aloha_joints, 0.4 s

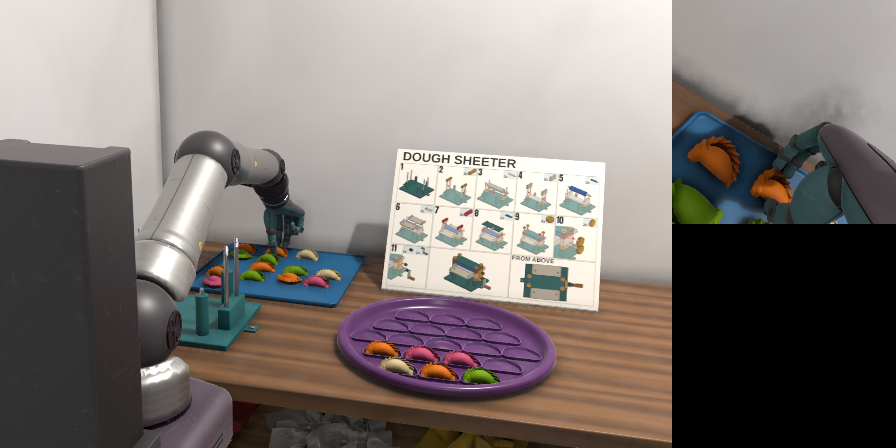R joints -5 66 -4 37 -2 40 10, 837 47 23, 0 0 -100, 100 -8 0, 30, tips 15 22 124, 24 67 126, 7 65 126, -10 40 66, -21 39 60. Torso joints 571. Base. Camera -701 -413 547, 94 20 -28, 22 -98 3
[-0.085, 1.151, -0.077, 0.643, -0.036, 0.706, 0.179, 0.31, 0.015, 0.022, 0.124, 0.024, 0.067, 0.126, 0.007, 0.065, 0.126, -0.010, 0.040, 0.066, -0.021, 0.039, 0.060, 0.571, 0.000, 0.000, 0.000]

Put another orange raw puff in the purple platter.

[-0.080, 1.102, -0.073, 0.658, -0.034, 0.739, 0.168, 0.13, 0.016, 0.030, 0.123, 0.024, 0.066, 0.126, 0.007, 0.064, 0.125, -0.010, 0.040, 0.063, -0.021, 0.039, 0.056, 0.571, 0.000, 0.000, 0.000]
